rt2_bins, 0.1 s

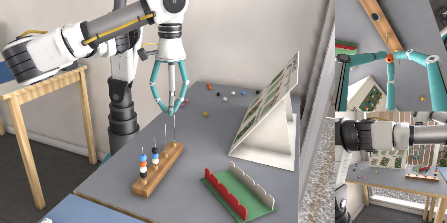R 315 -471 969, 0 1 -100, -26 97 1, 13, tips 0 -16 199, 10 5 199, -11 5 199. Base. Camera 421 -1143 1283, -15 89 -43, 99 16 0

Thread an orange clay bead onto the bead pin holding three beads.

0 123 114 128 128 128 128 255 128 128 128 128 128 128 128 128 128 128 128 128
